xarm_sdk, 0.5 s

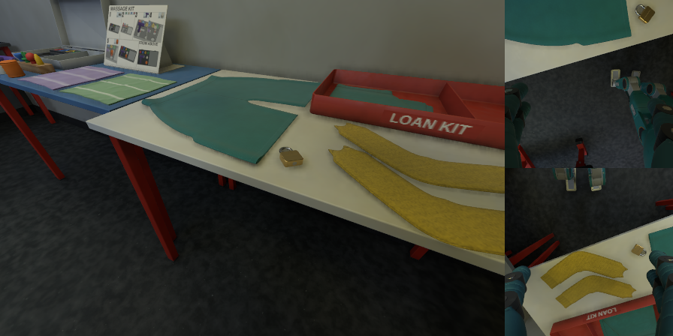R 368 54 1156, 0 0 -100, 0 100 0, 126, tips 0 -75 146, 12 74 147, -12 74 147. L 313 443 1131, 0 -1 -100, -1 -100 1, 126, tips 0 75 145, 12 -74 147, -12 -74 147. Base. Head 46 38. Camera 168 62 1056, 55 56 -62, 72 -70 0
right.set_servo_cartesian([367.6, 54.4, 1155.7, 180.0, 0.1, -180.0])
right.set_gripper_position(850)
right.move_thumb(0.0, -74.9, 145.6)
right.move_index(11.5, 73.6, 146.7)
right.move_middle(-11.5, 73.6, 146.7)
left.set_servo_cartesian([312.9, 442.7, 1131.4, 179.6, 0.1, -0.5])
left.set_gripper_position(850)
left.move_thumb(0.0, 75.1, 145.4)
left.move_index(11.5, -74.1, 146.5)
left.move_middle(-11.5, -74.1, 146.5)
base.move(0.0, 0.0, 0.0)
head.move(45.8, 38.0)

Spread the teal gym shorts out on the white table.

right.set_servo_cartesian([367.4, 54.7, 1156.0, 180.0, 0.1, -180.0])
left.set_servo_cartesian([312.7, 443.0, 1131.5, 179.6, 0.1, -0.5])
base.move(27.7, 53.5, 2.5)
